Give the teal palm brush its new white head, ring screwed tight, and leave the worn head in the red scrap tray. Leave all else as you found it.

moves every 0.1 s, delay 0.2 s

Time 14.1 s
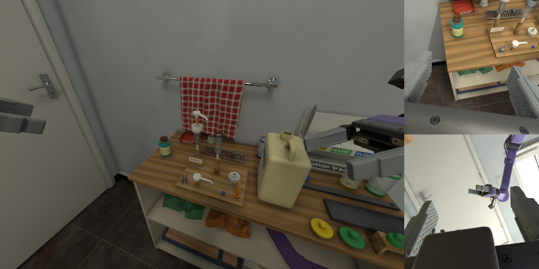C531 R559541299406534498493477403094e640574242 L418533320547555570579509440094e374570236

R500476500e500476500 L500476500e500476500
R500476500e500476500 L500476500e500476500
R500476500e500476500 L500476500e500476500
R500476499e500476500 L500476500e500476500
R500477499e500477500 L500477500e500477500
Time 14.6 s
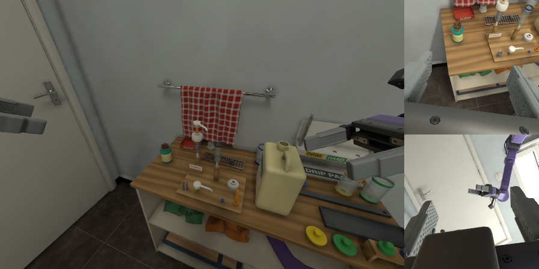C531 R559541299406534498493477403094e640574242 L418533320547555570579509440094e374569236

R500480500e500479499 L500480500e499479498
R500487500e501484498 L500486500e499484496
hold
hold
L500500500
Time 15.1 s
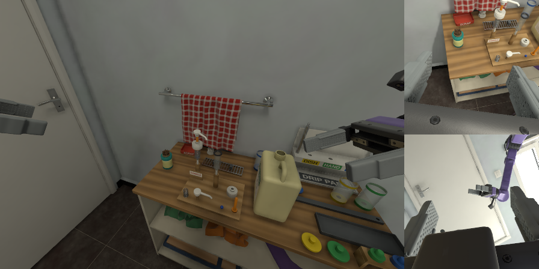C530 R559543299406534498493477403094e640576241 L418535320547555570579509440094e374571235

hold
hold
R500499500
B500500505
B500500516
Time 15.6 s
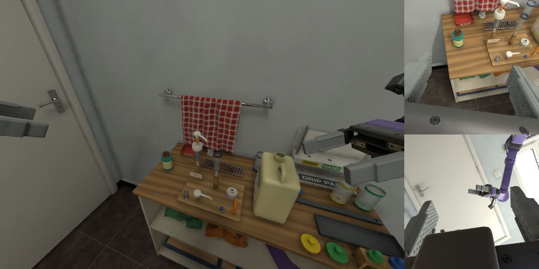C530 R559543299406534498493477403094e640576241 L418535320547555570579509440094e374572235

B500500531
L498500499 B500500544
R498499500 B500500555
B500500563
L499500499 B500500569
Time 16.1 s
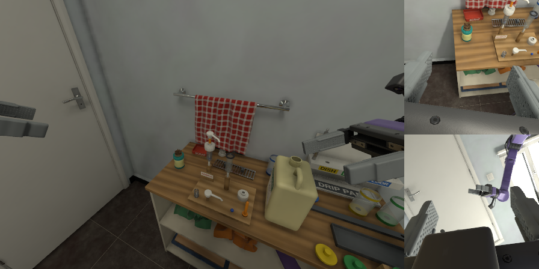C531 R559543299406534498493477403094e640576241 L418535320547555570579509440094e374572234

B500500573
R499500500 B500500575
B500500575
B500500571
B500500564
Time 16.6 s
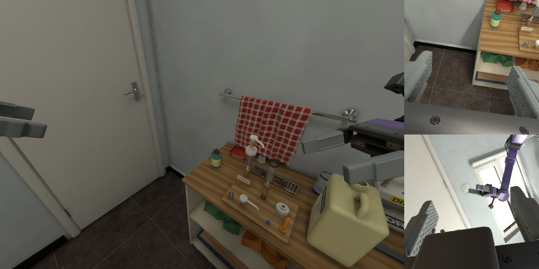C531 R558543299406534498493477403094e640576241 L418535320547555570579509440094e374572234

L501499500 B500500555
B500500545
R501500500 B500500533
R502500500 B500500520
L502500501 B501500505
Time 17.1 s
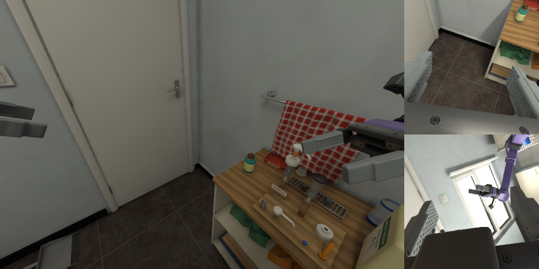C531 R558543299406534498493477403094e640576241 L418535320547555570579509440094e374572234

R502500499 B509500490
B521500474
B533499459
R501502505 L501502507 B543498445
R502501503 L502501504 B552497436
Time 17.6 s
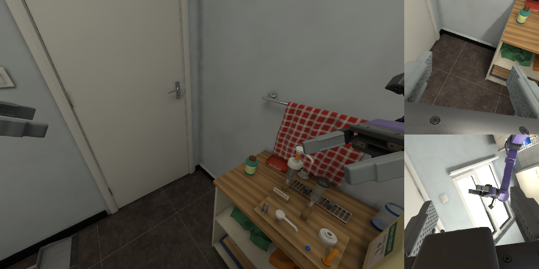C530 R559543299406534499493477403094e640576242 L418535320547554570579509440094e374572235

B557496431
R502500501 L502500501 B559496429
B558496431
L501499500 B554497436
B547497444
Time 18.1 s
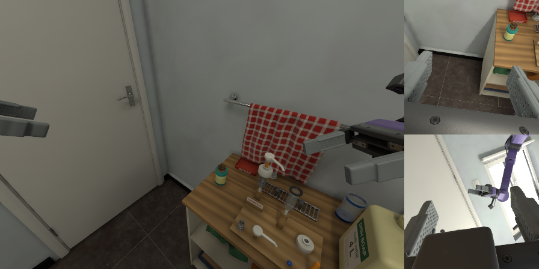C531 R559543299406534498493477403094e640576241 L418535320547555569579509440094e374572234

B537498455
B526499469
R499499497 L499498495 B513499485
L497499495
hold
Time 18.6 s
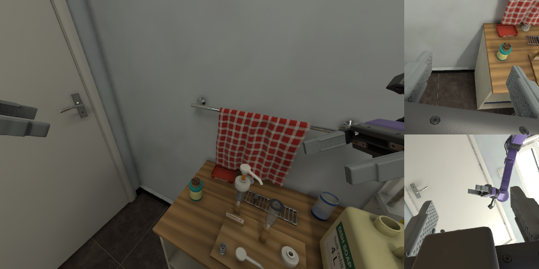C531 R559543298406534498493476403094e640576240 L418535320547555569579509440094e373571234

R499499498 L499499497
hold
hold
hold
hold
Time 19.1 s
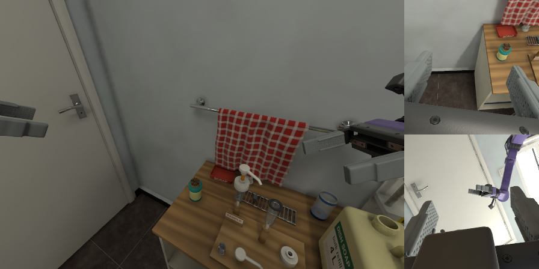C531 R559543299406534498493477403094e640576241 L418535320547555570579509440094e374572234

R494504504492505497486 L507508503499498501490
R488510510483510494500 L514516507498495502500
R481516515474517491500 L522525511497493504500
R477519518469521490500 L526530513497491504500
R475520519466524489500 L528533513498491504500
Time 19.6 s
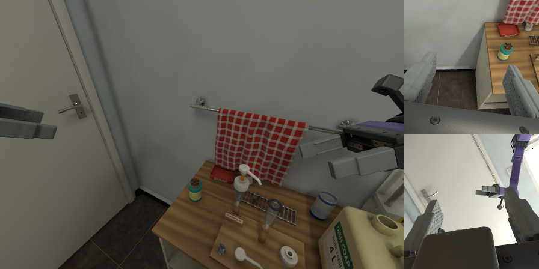C531 R555546302408540502481461410080e640574243 L422540322542557571582510443084e374572235

R475520520466525489500 L529534513498491504500
R475521519466527490500 L529534513498491503500
R475521519468528491500 L529533512499491503500
R475521519468529491500 L529533512500491503500
R476521519469530491500 L529534512500492502500
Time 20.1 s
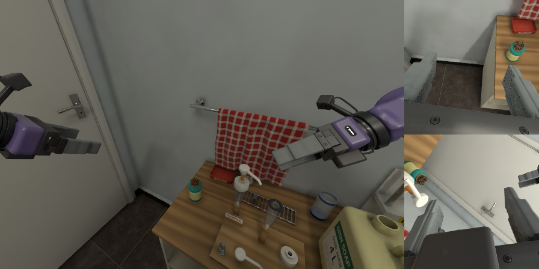C531 R544555310419558510445430455080e637563249 L435555328528561574588513455084e374571238

R476521519470531491500 L529534512500492502500
R476521519471532491500 L529534512500492501500
R476521519472533492500 L529534511501492501500
R477522520473534492500 L529534510501493501500
R477523520475535492500 L529534510501493501500
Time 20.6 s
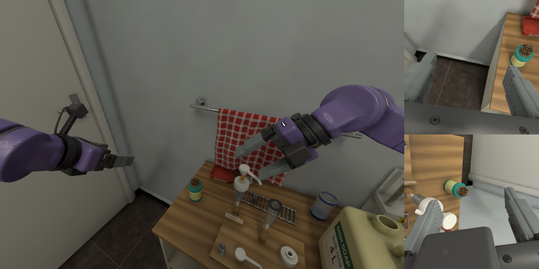C531 R533565319435574514428433520080e628548257 L448570334516562577593516467084e376568246

R478523521476536492500 L529534510501494500500
R479524522477537492500 L529534510502494499500e514498531
R480524522478538491500 L529534509503494499500
R480525523480538491500 L530534509504494499500
R480526523481538491500 L529535508504495498500
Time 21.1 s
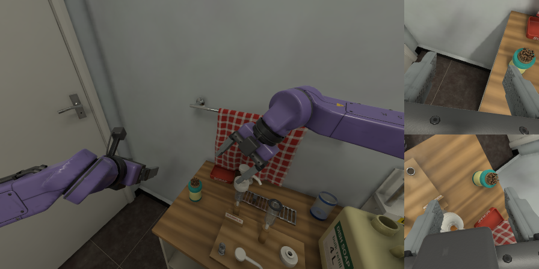C531 R523575328454588514450461577080e611534266 L461586338508560579596516477084e382566259

R481526524483539491500 L529535507505495497500
R481527525484540491500 L529535506506496497500
R481527526486540490500 L529536506507496497500
R481529525487541491500 L529536505508496496500
R482530525489541492500 L529536504509497495500
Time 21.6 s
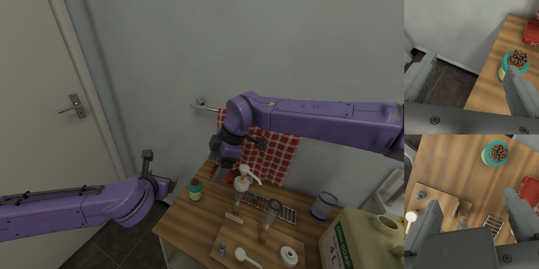C530 R514587339476596510502490599080e587527275 L475602342504553584598514486084e392566274

R482531525491542492500 L529536503510497495500
R482531525492542493500 L529536502511498495500
R481532525493543494500 L529536501512498494500
R481534525494543495500 L528537500513499493500
R481534524495542496500 L528536499513500493500
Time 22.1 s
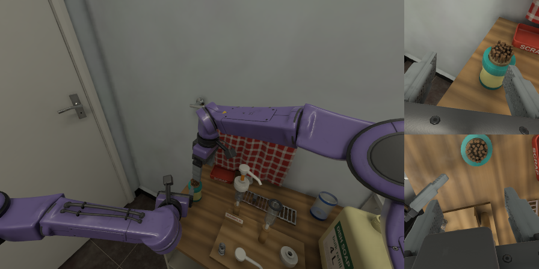C531 R506601351493600505562500578080e563533285 L488618344503539592599508493084e406572288

R483530520496536497500 L524531498512500494500
R487524516497529498500 L519524497510500495500
R493514509499517499500 L512514497506501497500
R497506504500508499500
hold
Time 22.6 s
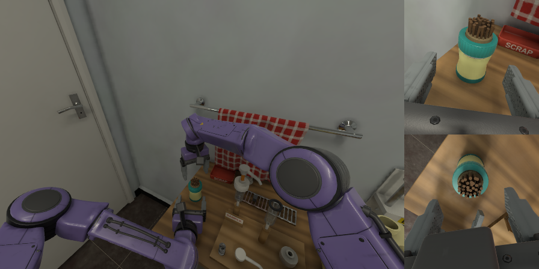C531 R499614359500600500593500537080e548547292 L497631343505523597600500494084e420580296

L500499500500500500500
hold
R501502500 L500501503
R502511498500499501500 L500508512
R502522497500499502500e505500502 L500515523
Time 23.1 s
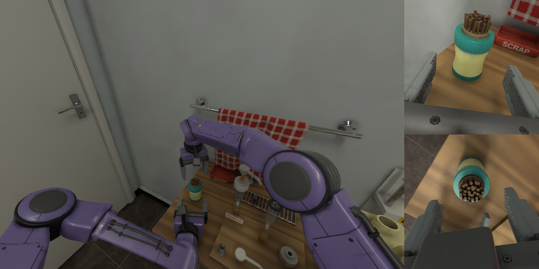C531 R499614359500600500594500535080e547547292 L498631343506523597600500494084e420581296

R501533498500499501500e499505502 L502519536
R500539500500500499500e488509501 L503518544
R499535500500501499500e486509500 L503513541
R499525500e489507500 L502508531
R500513500e495504500 L501504517
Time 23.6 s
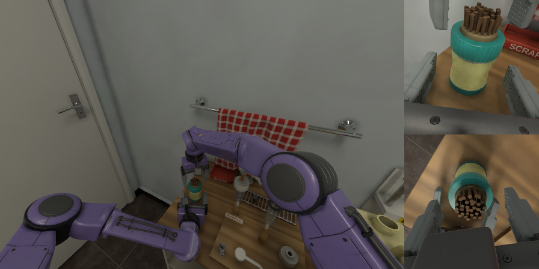C531 R499628359500600500593500536080e545550293 L498638358506523597600500494084e422587296

hold
hold
R500500500500500500486 L500499500500500500478
hold
hold
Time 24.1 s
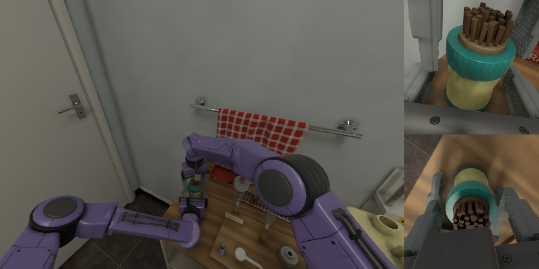C531 R499631359500600500594500535080e544551293 L499639363506523597600500494066e422588296

hold
R500500500500500500484 L500500500500500500484
hold
hold
hold
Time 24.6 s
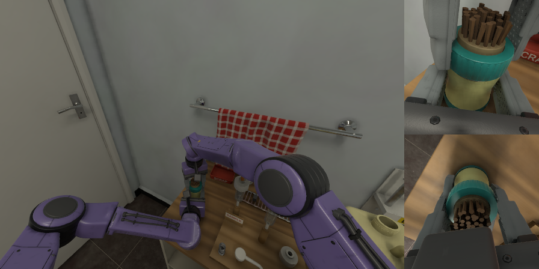C530 R499631359500600500594500535059e544551293 L499639363506523597600500494055e422588296

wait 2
R501500500500477500500e508502504
R501500500500454500500
R501500500500438500500
R501500500500435500500
R501500500500434500500
R501500500500434500500
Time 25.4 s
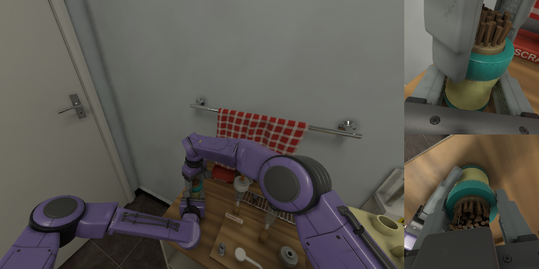C531 R499631359500600500553500585059e548552295 L499639363506523597600500494055e422588296

R501500500500434500500
R501500500500435500500
R500500500500435500500
R500500500500434500500
R500500500500434500500e503503502
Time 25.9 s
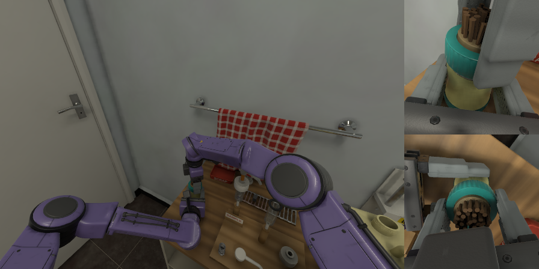C531 R499631359500600500456500590059e551555297 L499639363506523597600500494055e422588296

R500500500500434500500
R500500500500434500500
R500500500500434500500
R501500500500435500500
R501500500500435500500
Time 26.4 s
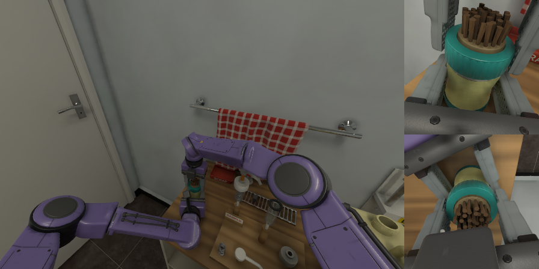C531 R499631359500600500400500508059e553556298 L499639363506523597600500494055e422588296

R501500500500434500500e503501501
R501500500500434500500
R501500500500434500500
R501500500500434500500
R501500500500434500500
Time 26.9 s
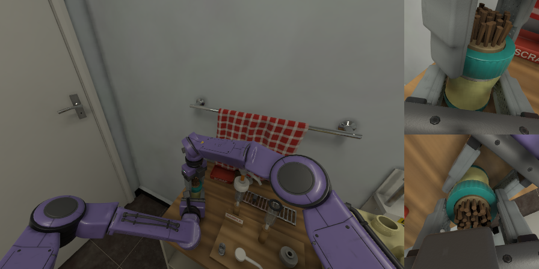C530 R499631359500600500441500419059e555558299 L499640363506523597600500494055e422588296

R501500500500434500500
R501500500500434500500
R501500500500435500500
R501500500500435500500e500500500
R501500500500434500500
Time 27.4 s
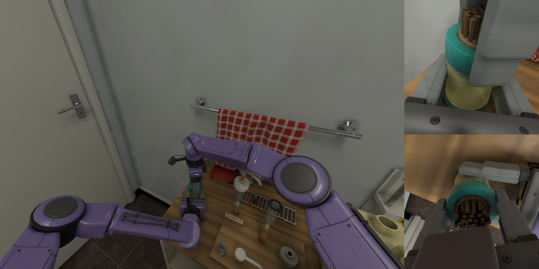C530 R499631359500600500539500408059e556559300 L499640363506523597600500494055e422588296

R501500500500434499500
R501500500500434499500
R501500500500434500500
R501500500500438500500
R501500500500457500500
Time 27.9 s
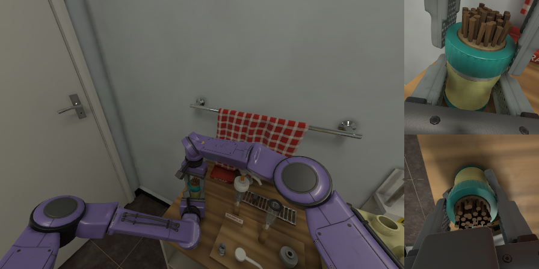C531 R499630359500600500599500485059e557560300 L499640363506523597600500494055e422588296

hold
hold
R501501500500499499500
hold
hold
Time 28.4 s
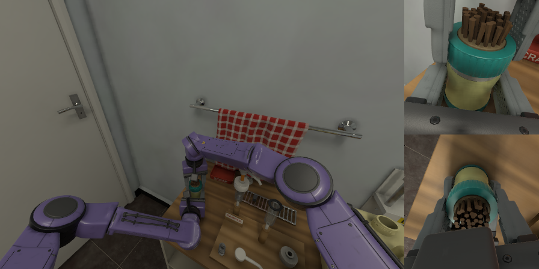C530 R499630359500600500597500523059e557560301 L499640363506523597600500494055e422588297

R500500500500500500500 B500500500
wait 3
R500500500500500500510
R500500500500500500509
hold
L500500500
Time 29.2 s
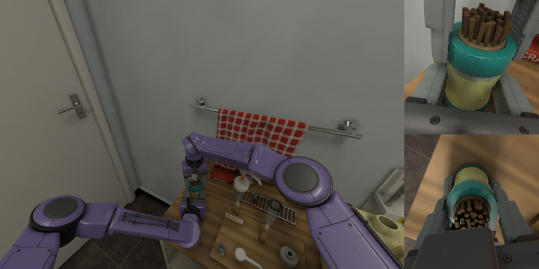C531 R499630359500600500597500524068e557560301 L499640363506523597600500494055e422588296

R500500500500502500500
R500500500500519500500
R500500500500540500500
R500500500500557499500
R500500500500563500500
R500500500500565500500
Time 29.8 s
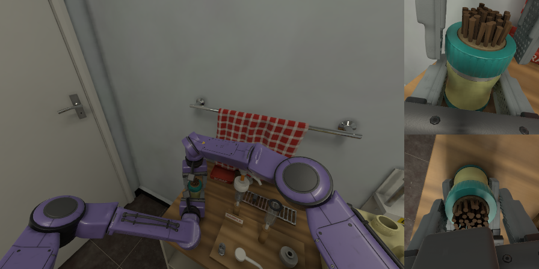C531 R499630359500600500600500494068e557560300 L499640363506523597600500494055e422588296

R500500500500565500500
R500500499500565500500
R500500500500565500500e497495498
R500500500500565500500
R500500500500565500500
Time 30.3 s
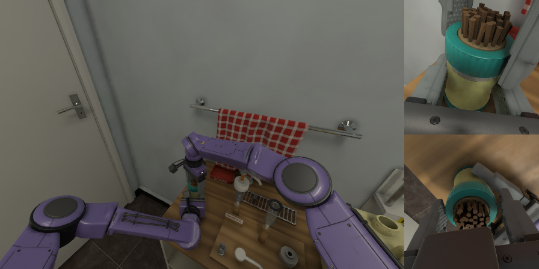C531 R499630359500600500548500412068e557560300 L499640363506523597600500494055e422588296

R500500500500565500500
R500500500500565500500
R500500500500565500500
R500500500500565500500
R500500500500565500500e496495497
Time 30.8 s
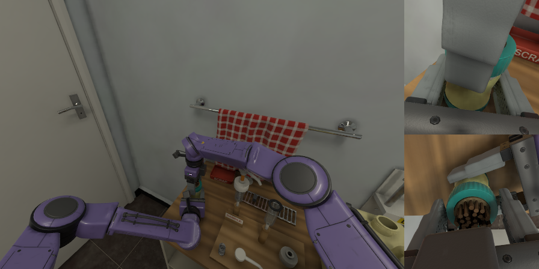C531 R499631359500600500451500413068e556559300 L499640363506523597600500494055e422588296

R500500500500565499500
R500500500500565499500
R500499500500565500500
R500499500500564500500
R500500500500564500500
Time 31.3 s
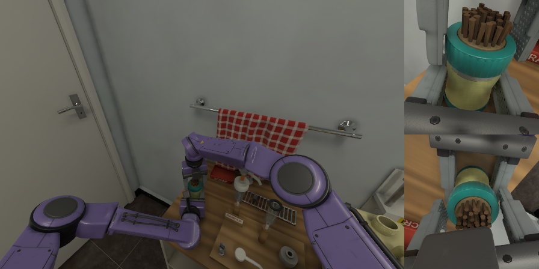C531 R499631359500600500400500496068e554557299 L499640363506523597600500494055e422588296

R500500500500565500500
R500500500500565500500
R500500500500565500500e494494496
R501500500500565499500
R500500500500565499500
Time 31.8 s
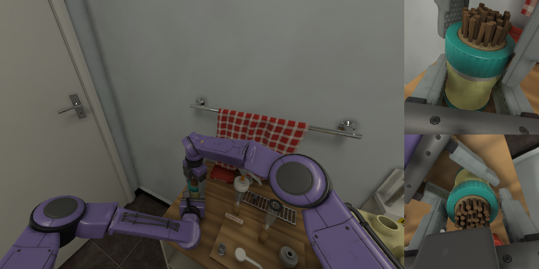C531 R499630359500600500443500582068e553555298 L499640363506523597600500494055e422588296

R500500500500565500500
R500500500500565500500
R501499500500565500500
R500500500500565500500
R500500500500563500500
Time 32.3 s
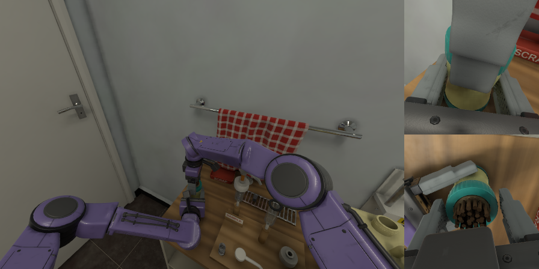C531 R499631359500600500540500592068e550554296 L499640363506523597600500494055e422588296

R500500500500547500500e493496496
R500499500500525500500
hold
R500500500500501500482
hold
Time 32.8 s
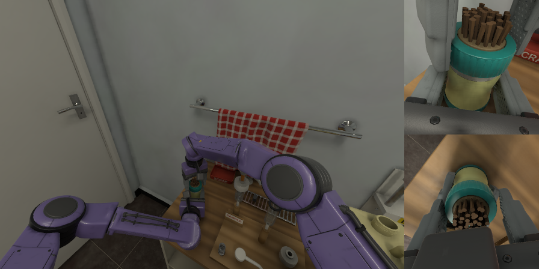C531 R499630359500600500590500543068e548552295 L499640363506523597600500494055e422588296

hold
hold
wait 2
R501500500500478500500 L500500500500503500500
R501500500500455500500 L500500500500506500500
R500500500500439500500 L501500500500508500500
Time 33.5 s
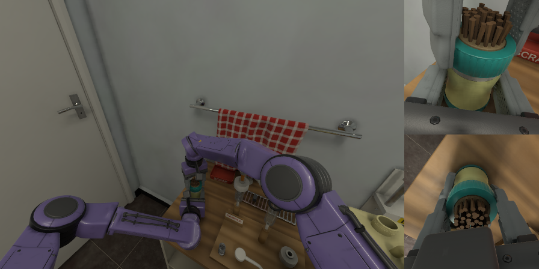C530 R499630359500600500590500544058e548553295 L499640363506523597600500494055e422588296

R500500499500436500500 L500500499500508500500
R500500499500435500500 L500500499500509500500
R500500499500435500500 L501500499500509500500
R501500500500435500500 L501500500500509500500
R500500500500435500500e502503502 L501500500500508500500
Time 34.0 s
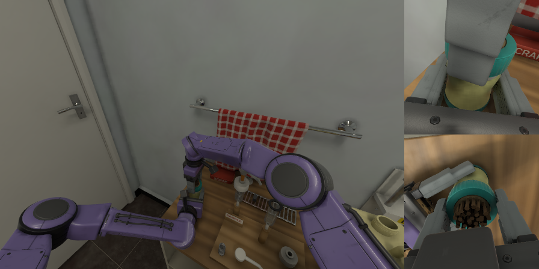C531 R499630359500600500519500598058e551554297 L499640363518523596598500482055e416588294

R500500499500435500500 L501500499500508500500
R500500499500435499500 L500500499500509500500
R500500499500435500500 L501500499500509500500
R500500500499435500500 L500500500500509500500
R500500500499435500500 L501500500500508500500
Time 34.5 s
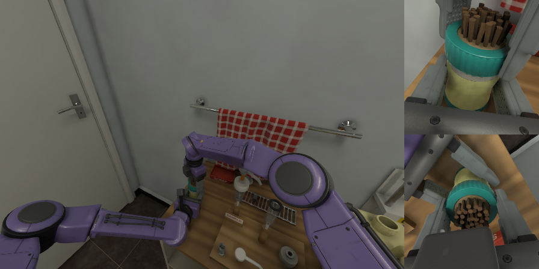C531 R499630359500600501427500568058e553556298 L500639362531523592595500468055e411587292

R500500499500435500500 L500500500500508500500
R500500499500435500500 L501500500501509500500
R501500499500435500500 L501500500500509500500
R500500500500435500500e500501501 L500500500500509500500
R500500500500435500500 L500500500500508500500
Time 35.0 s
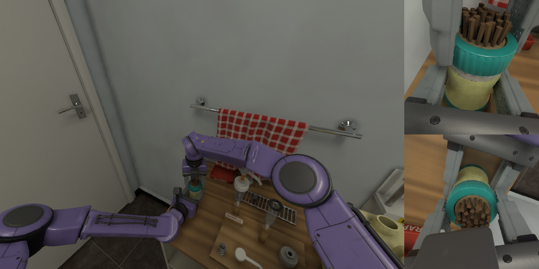C530 R499630359500600500403500474058e555558299 L500639362543522587590500456055e407587289

R500500500500435500500 L500500500500508500500
R500500499500435500500 L500500500500508500500
R500500500500435500500 L500500500500508500500
R500500500500435500500 L500500500500509500500
R500500500500435500500 L500500500500509500500
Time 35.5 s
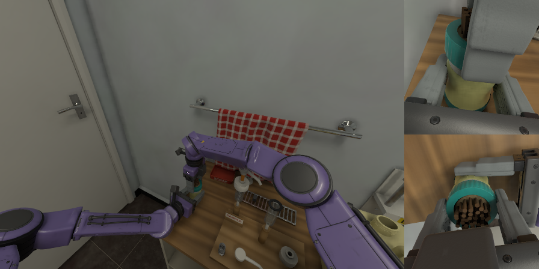C531 R499630359500600500471500404058e556559300 L501640362554522581583500444055e403588287

R500500500500435500500 L500500500500509500500
R500500500500435500500 L500500500500508500500
R500500500500435500500 L500500499500508500500
R500500500500435500500e500500500 L500500499500508500500
R500500500500435500500 L500500499500509500500
